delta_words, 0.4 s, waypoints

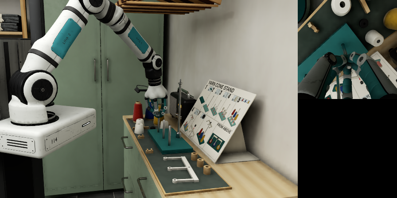R 50 348 1330, 13 98 13, 98 -15 15, 4, tips 0 -8 146, 9 -3 147, 6 8 146, -6 8 146, -9 -3 146. Base. Camera 463, 0 20 98, 100 -1 0

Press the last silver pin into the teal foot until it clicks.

R down 14 open 24t500525481i465514467m476475471r520470470l535509469 B500500500
